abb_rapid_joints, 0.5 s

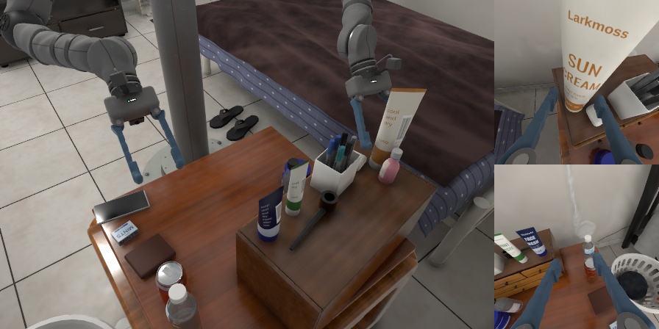R joints 26 35 -36 98 24 -59 57, 695 -252 319, 84 5 -54, 6 -100 0, 68. L joints 59 39 -84 70 37 -34 -116, 765 278 253, 76 -10 -64, -14 -99 -1, 77. Camera 1197 -306 812, -63 31 -71, 43 90 1
T_ROB_R: MoveAbsJ [25.7,34.6,-36.2,97.7,24.1,-58.9,57.3], vmax, fine, tool0;
T_ROB_R: g_MoveTo 68.5;
T_ROB_L: MoveAbsJ [58.9,38.7,-84.0,69.9,37.1,-34.0,-115.5], vmax, fine, tool0;
T_ROB_L: g_MoveTo 77.3;

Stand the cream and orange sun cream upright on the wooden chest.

T_ROB_R: MoveAbsJ [25.7,34.6,-36.1,97.7,24.1,-58.9,57.3], vmax, fine, tool0;
T_ROB_L: MoveAbsJ [55.5,55.7,-80.5,95.7,34.4,-44.7,-105.7], vmax, fine, tool0;
